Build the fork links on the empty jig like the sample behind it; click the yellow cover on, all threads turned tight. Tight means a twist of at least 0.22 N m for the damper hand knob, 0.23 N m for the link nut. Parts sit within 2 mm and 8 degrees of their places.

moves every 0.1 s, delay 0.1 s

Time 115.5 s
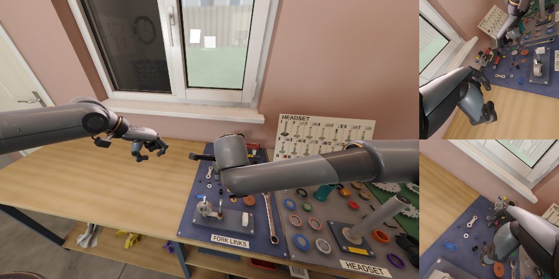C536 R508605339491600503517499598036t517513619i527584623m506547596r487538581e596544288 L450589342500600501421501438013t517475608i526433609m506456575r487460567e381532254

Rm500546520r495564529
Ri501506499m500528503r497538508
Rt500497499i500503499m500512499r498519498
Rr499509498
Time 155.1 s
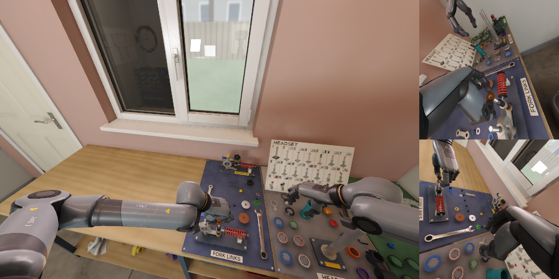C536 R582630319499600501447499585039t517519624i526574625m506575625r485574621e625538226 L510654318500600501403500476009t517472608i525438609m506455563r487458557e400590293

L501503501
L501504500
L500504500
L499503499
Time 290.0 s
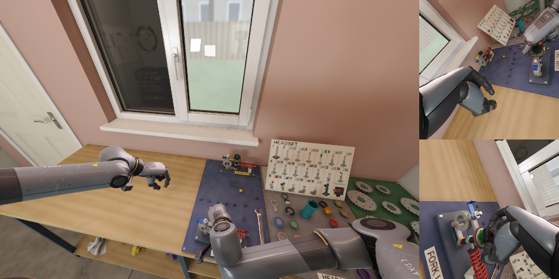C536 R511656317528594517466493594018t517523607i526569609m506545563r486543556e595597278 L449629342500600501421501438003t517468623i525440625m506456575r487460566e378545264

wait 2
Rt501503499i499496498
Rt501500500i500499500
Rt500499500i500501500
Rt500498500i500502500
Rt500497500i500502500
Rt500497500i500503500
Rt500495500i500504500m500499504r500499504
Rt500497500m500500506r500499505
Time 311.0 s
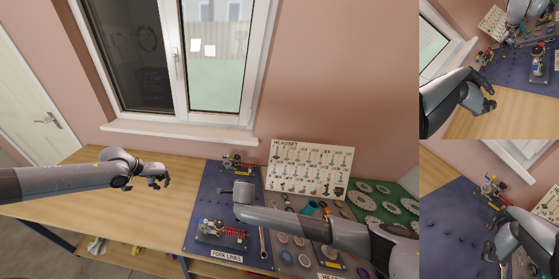C536 R535665354499600500531500595012t518526608i526565609m506544575r487540566e598597275 L449629342500600501421501438003t517468623i525440625m506456575r487460566e378545264

R522528534501508499500t500501499i500498499m500501500e480509509
R520526530501505499500t500501500i500501501m500500501e481508508
R515522522501503500500e484506506
R509517514
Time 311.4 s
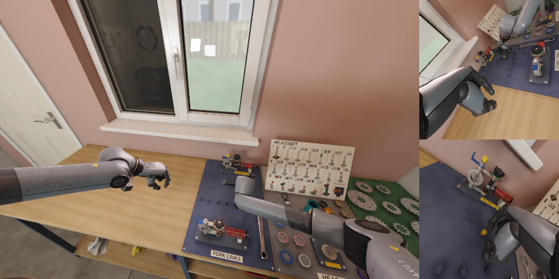C536 R546678370500600500544500590010t518527607i526564609m506544575r487540566e588601280 L449629342500600501421501438003t517468623i525440625m506456575r487460566e378545264

R504511506
hold
hold
hold
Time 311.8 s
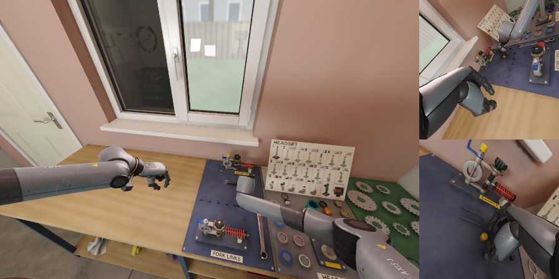C536 R548682373499600501544499590010t518528607i526565609m506544575r487540566e586602280 L449629342500600501421501438003t517468623i525440625m506456575r487460566e378545264

R498501501
R497502502
R498504501500499499500
R499507500
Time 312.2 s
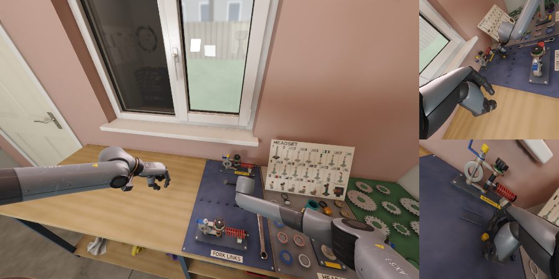C536 R547683373499600501544499590010t518528607i526565609m506544575r487540566e585603281 L449629342500600501421501438003t517468623i525440625m506456575r487460566e378545264

R499508500
R500508500
R501506500
R501504500
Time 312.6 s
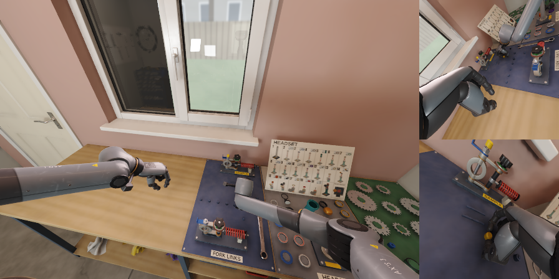C536 R547686373500600501544499590010t518528607i526565609m506544575r487540566e584604281 L449629342500600501421501438003t517468623i525440625m506456575r487460566e378545264

R500502500
R500501499
Rt500502500i500497500
Rt500504500i500495500
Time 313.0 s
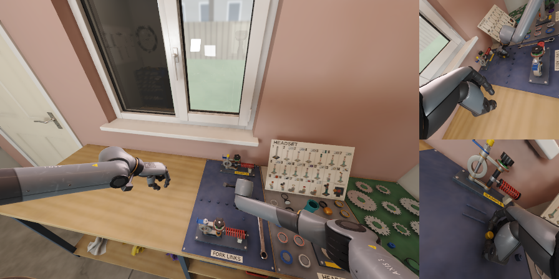C536 R547687373500600501544499590010t518528607i526565609m506544575r487540566e583604281 L449629342500600501421501438003t517468623i525440625m506456575r487460566e378545264

hold
Ri500495500
Rt500498500i500499500
Rt500500499i500497498m500500498r500500499
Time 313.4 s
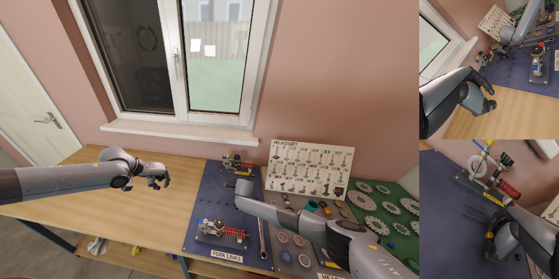C536 R547687373500600501544499590005t518531608i525560609m506544575r487540566e583604280 L449629342500600501421501438003t517468623i525440625m506456575r487460566e378545264

R500501500t500503498i500497497m500500497r500500497
Ri500497498
Rt501504499i500497499m500500497r500500497
Rm500500497r500500497
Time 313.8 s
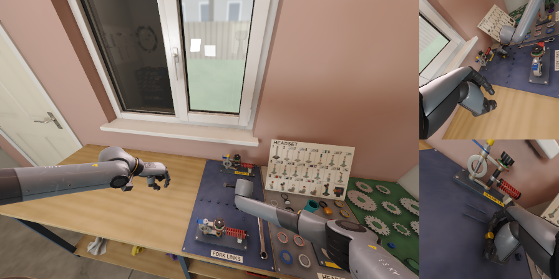C536 R547687373500600501544499590004t517531606i525559608m506544573r487540564e583604280 L449629342500600501421501438003t517468623i525440625m506456575r487460566e378545264

Ri500496499m500500497
Rt501504499m500500497r500500497
Rt500503500i500497500m500500497r500500497
R499500500t500502500i500498500m500500497r500501498
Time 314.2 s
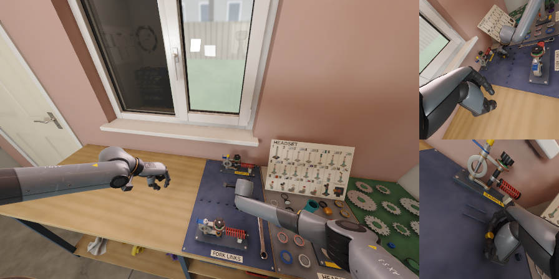C536 R547687373500600501544499590004t518531607i525559608m506544569r487540561e583604280 L449629342500600501421501438003t517468623i525440625m506456575r487460566e378545264

Rm500500499r500501500
R499501501
Rm500500501
hold
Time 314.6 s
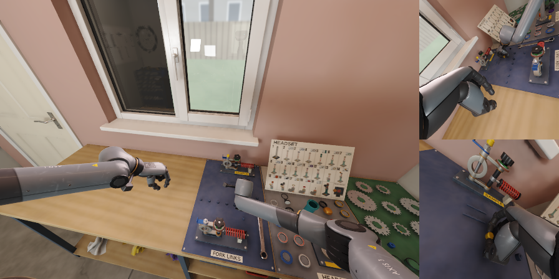C536 R547687373500600501544499590004t517531607i525559609m506544567r487541560e583604281 L449629342500600501421501438003t517468623i525440625m506456575r487460566e378545264

hold
R497490498t501503499i500497498
R493479495500499500500t501504499m500500499r500500499
R484470490500496500500t501502500i500498499e515489500
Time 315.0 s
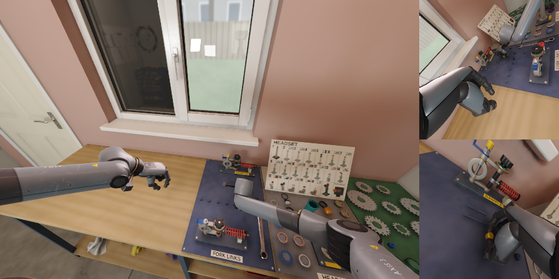C536 R546684373500600501544499590004t517531607i525559609m506544568r487541560e584604280 L449629342500600501421501438003t517468623i525440625m506456575r487460566e378545264

R474466483500494500500t501503499e515488501
R468465477500492500500i500497499e514489500
R466468472500489500500t501504498m500500499e512491499
R466471470500488500500i500496498r500501499
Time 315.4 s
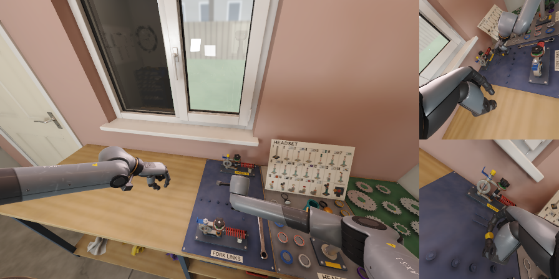C536 R534670365500600502534498594004t517531607i525559609m506544567r487541559e590599280 L449629342500600501421501438003t517468623i525440625m506456575r487460566e378545264

R465473467499487500500m500501498
R465475465499487500500t501505499i500495498m500501498r500501498
R466477464500487499500e504495501
R467480462500487499500e502495502
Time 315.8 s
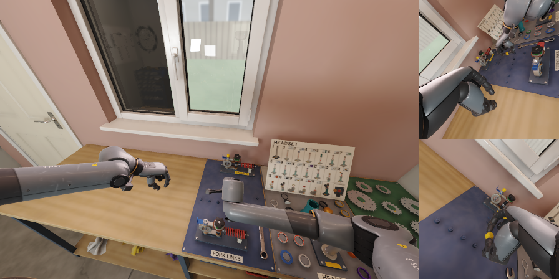C536 R519659350500600502516498599004t517531607i525559609m506545565r486543557e593597279 L449629342500600501421501438003t517468623i525440625m506456575r487460566e378545264

R467482460499488500500e499498502
R468485458499489500500e496501502
R469488458499491500500e493504502
R472493462499493500500e490507502
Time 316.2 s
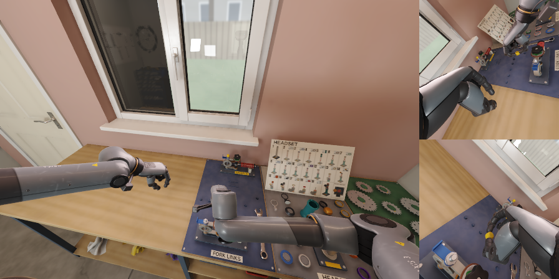C536 R506652333500600502498498600004t517531607i525559609m506545564r486543557e593596280 L449629342500600501421501438003t517468623i525440625m506456575r487460566e378545264

R477500467500496500500t501503499m500500499e488510501
R484506477500498500500i500496498e490509500
R490509487t501502499i500497498m500499501r500499502
R496507495m500499503r500499503
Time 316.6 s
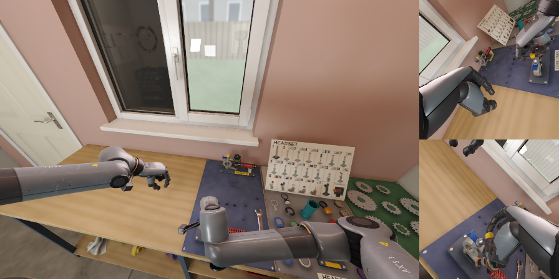C536 R497652320501600502493498600004t517531607i525559609m506545564r486543557e589600281 L449629342500600501421501438003t517468623i525440625m506456575r487460566e378545264

Rm500499504
R501500500i500497499r500500502
R501500500
hold
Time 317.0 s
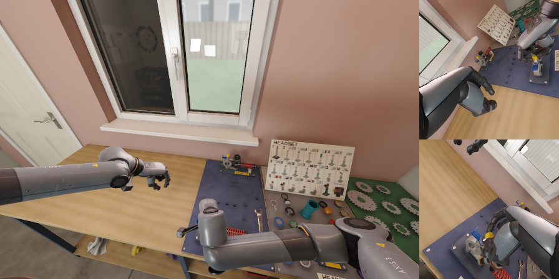C536 R496654320500600501493499600004t518531607i525559609m506544567r487542560e588601280 L449629342500600501421501438003t517468623i525440625m506456575r487460566e378545264

hold
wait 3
R501501499
R502502499501500501500
R502503500501500502500
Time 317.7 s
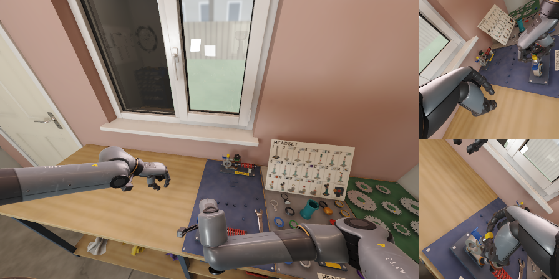C536 R496654319500600501493499600004t518531607i525559609m506544568r487542560e588601280 L449629342500600501421501438003t517468623i525440625m506456575r487460566e378545264

R501504500
R501505500
R500505500
R500504500
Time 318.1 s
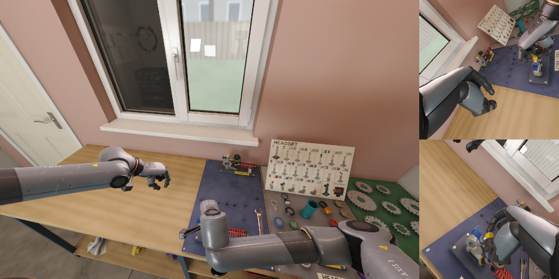C536 R497656320499600502493498600004t518531607i525559609m506544568r487542560e589602279 L449629342500600501421501438003t517468623i525440625m506456575r487460566e378545264

R500504499
R500503500
hold
hold
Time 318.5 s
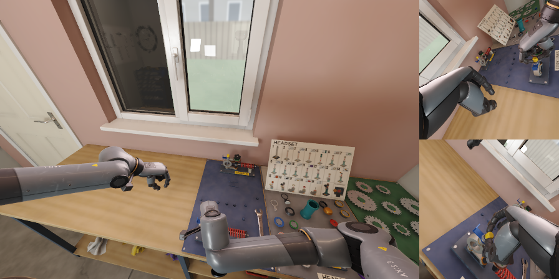C536 R497657319499600502493498600004t518531607i525559609m506544568r487542560e589602279 L449629342500600501421501438003t517468623i525440625m506456575r487460566e378545264

Rt500502500i500498499m500500501
Rt500501500i500499500
Rt500499500i500501500m500500499
Rt500499500m500500499
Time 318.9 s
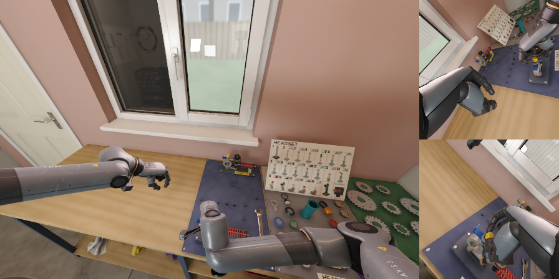C536 R497657320499600502493498600005t517530607i525559609m506544568r487542560e589602279 L449629342500600501421501438003t517468623i525440625m506456575r487460566e378545264

Rt500498500i500502500
Rt500497500i500503500
Rt500496500i500504500
Rt500498500i500504500m500500502r500499502
R500499499t500501500m500500505r500499504
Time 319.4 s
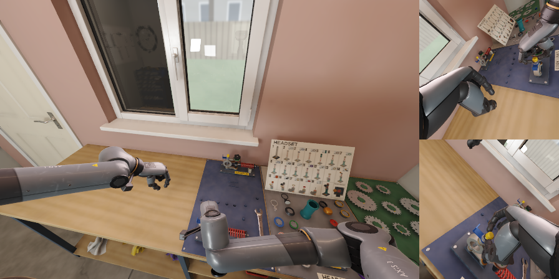C536 R497657320499600502493498600010t517526607i525563609m506544567r487542560e589602279 L449629342500600501421501438003t517468623i525440625m506456575r487460566e378545264

R501493499m500500506r500499505
R502487499499500500500m500500505
R501488500499500499500r500500503
R500492500499500499500m500500502
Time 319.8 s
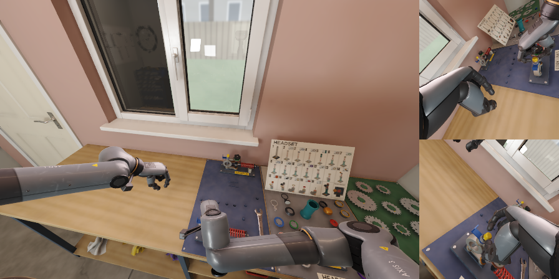C536 R497655319499600502493498600010t517528607i526565609m506544573r487541565e590602279 L449629342500600501421501438003t517468623i525440625m506456575r487460566e378545264

hold
R500499500
hold
Rt500504500i500495499
hold
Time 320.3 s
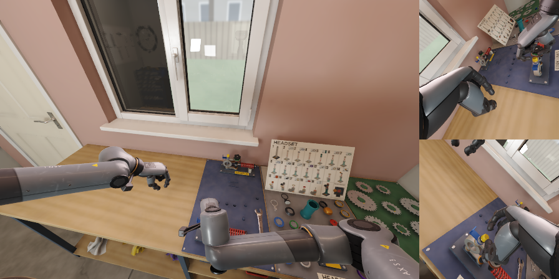C536 R497652319500600501493499600010t517528607i526565609m506544575r487541567e589601279 L449629342500600501421501438003t517468623i525440625m506456575r487460566e378545264

Rt500504500i500495500
Ri500495500
Ri500496500
Rt500501500i500495500
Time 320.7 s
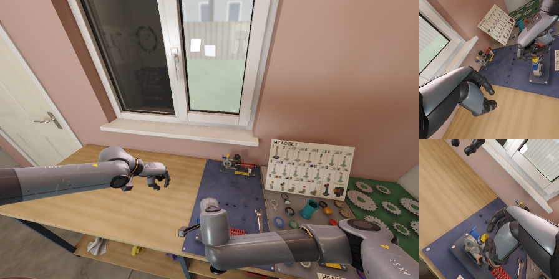C536 R497652319500600501493499600003t517532607i525559609m506544575r487541567e589601279 L449629342500600501421501438003t517468623i525440625m506456575r487460566e378545264

Rt500503500i500495500
Rt500504500i500495500
Rt500504500i500496500
Rt500504500i500497500
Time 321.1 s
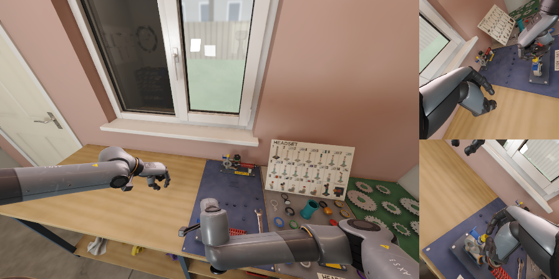C536 R497652319500600501493499600000t517534608i524553609m506544575r487541567e589601279 L449629342500600501421501438003t517468623i525440625m506456575r487460566e378545264

R500501500t500504500
R500504500t500504500
R500506499t500504500
R500505499t500501499i500498499
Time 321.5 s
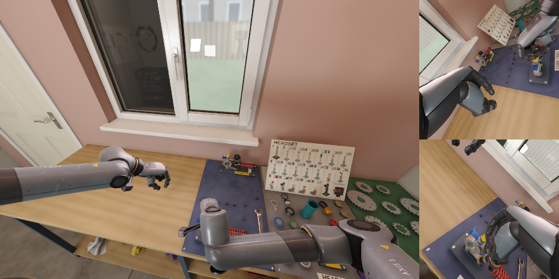C536 R497653319500600501493499600000t517538608i524551609m506544575r487541567e589601279 L449629342500600501421501438003t517468623i525440625m506456575r487460566e378545264

R501505500t501502499i500496498m500500498r500500498e501498501
R501506500t501503498m500500497r500500497
R500507500i500496498
R500509500m500500497r500500497
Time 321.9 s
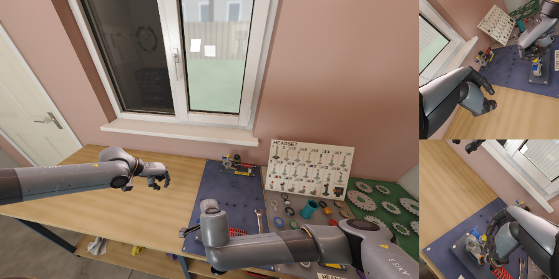C536 R497654319499600501493498600000t517539607i524550608m506544573r487541565e589601280 L449629342500600501421501438003t517468623i525440625m506456575r487460566e378545264

R501510500m500500497r500500497
R501511500
R501511500m500500497r500500497
hold
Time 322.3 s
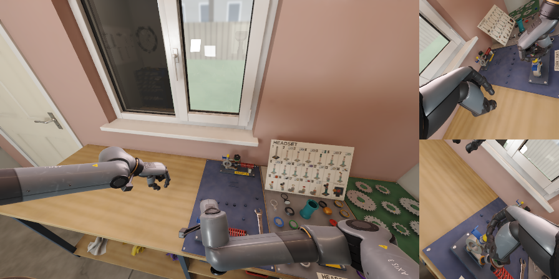C535 R497655320499600502493498600000t517539605i524549607m506544569r487541561e589601280 L449629342500600501421501438003t517468623i525440625m506456575r487460566e378545265

Rm500500497r500501497
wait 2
R502505500t501501501i500500501
R503499500t500491504i501512503m500500503r500499504
R507492500499499499500t500480504i502525504m500500506r500499505
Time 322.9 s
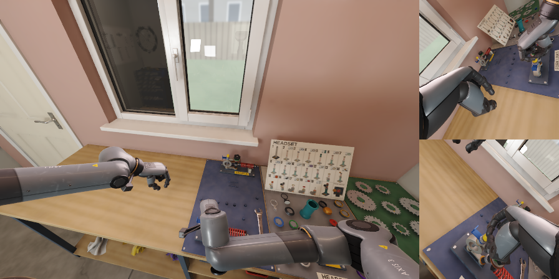C536 R497654320499600501493499600000t517539606i524550607m506544566r487542558e589601280 L449629342500600501421501438003t517468623i525440625m506456575r487460566e378545264

R513485500t500476503i502525503m500499507r500499506
R523478499500497500500t500481501i502520501m500500506r500500506
R532475499500495500500r500500504e534476489 L501499499
R537475500500493500500e540470484
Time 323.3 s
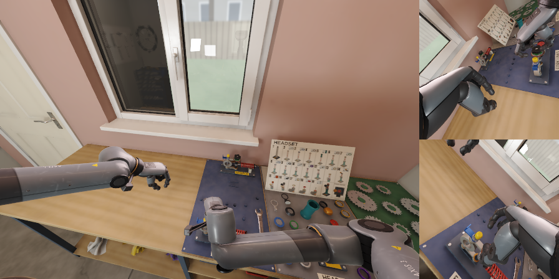C536 R503649319500600501490499600025t517517609i526575611m506543573r487540564e595598278 L449629342500600501421501438003t517468623i525440625m506456575r487460566e378545264

R539476500500492500500i500501500e540468478
R541475500500492500500e540464473
R539477500500492500500
R528483500500494500500
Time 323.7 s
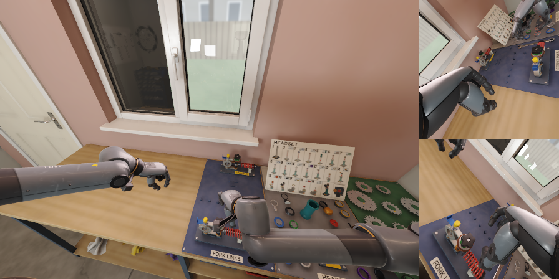C536 R519638319499600501479499598031t517513610i527579611m506543575r487541567e612584268 L450629342500600501421501438003t517468623i525440625m506456575r487460566e378545264

R517490500500496500500e513489482
R512494500499497500500e507506482 L499500500
R508494500500497500500e501532476
R510494500500498499500e492558467
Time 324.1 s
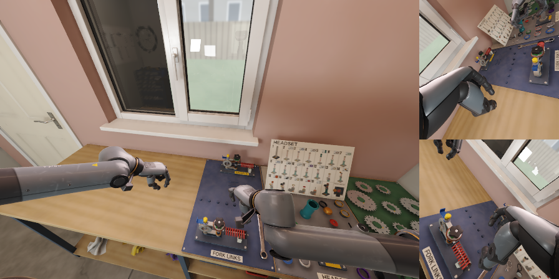C536 R528632319499600501472499596031t517513610i527579611m506543575r487541567e620578259 L449629342500600501421501438003t517468623i525440625m506456575r487460566e378545264

R514494500500499499500e485564464
R518493500500499500500e477561461
R523490500500498500500e461568457
R528489500e450565460
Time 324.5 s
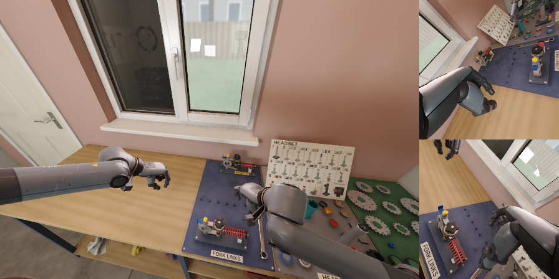C536 R533629319499600500469499595031t517513610i527579611m506544575r487541567e614603244 L449629342500600501421501438003t517468623i525440625m506456575r487460566e378545264

R526494499e459543473
R518497500e476521486
R508498501e490508496
Re497502500 L501500501
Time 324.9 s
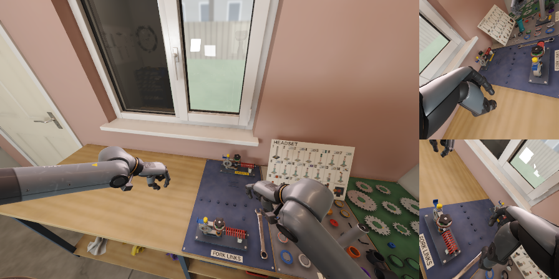C536 R544626319498600500467499595031t517513610i527579611m506544575r487541567e598622231 L449629342500600501421501438003t517468623i525440625m506456575r487460566e378545264

L500500500
R499500500
hold
L500500500
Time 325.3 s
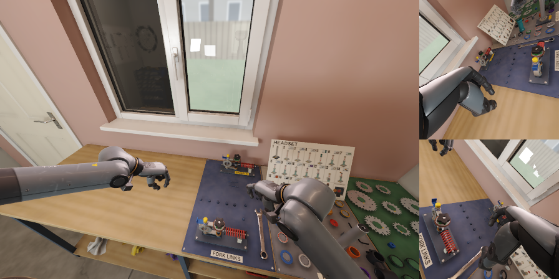C536 R544626319499600501467499595031t517513610i527579611m506544575r487541567e597622231 L449629342500600501421501438003t517468623i525440625m506456575r487460566e378545264

hold
hold
hold
hold
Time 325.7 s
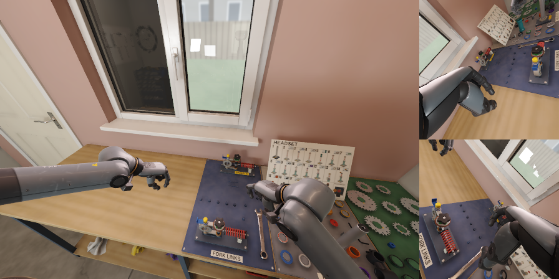C536 R544626319499600501467499595031t517513610i527579611m506544575r487541567e597622231 L449629342500600501421501438003t517468623i525440625m506456575r487460566e378545264

hold
hold
hold
hold
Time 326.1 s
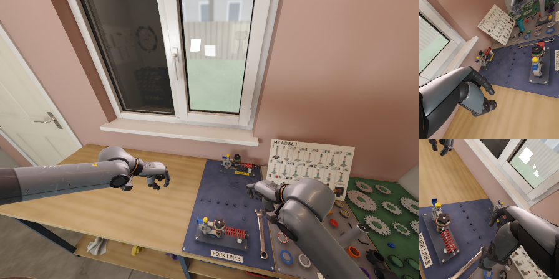C536 R544626319499600501467499595031t517513610i527579611m506544575r487541567e597622231 L449629342500600501421501438003t517468623i525440625m506456575r487460566e378545264

done
